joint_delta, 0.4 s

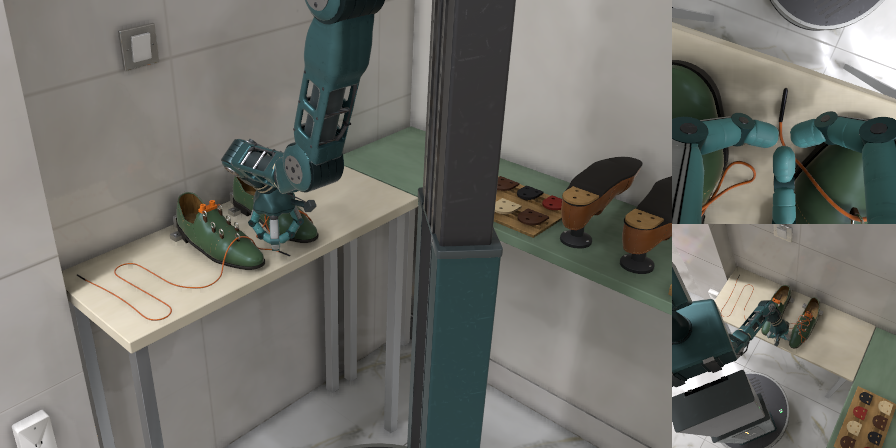R joints 54 10 70 -40 -86 -79, 218 -313 21, 0 0 -100, 87 50 0, 13, tips 0 -14 136, 13 8 136, -13 7 136. Torso joints 828. Base. Camera 148 1215 934, -4 -87 -49, -100 5 -1

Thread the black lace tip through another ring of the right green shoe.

R503516465501488541501t500500500i501500500m499500500 B500500500
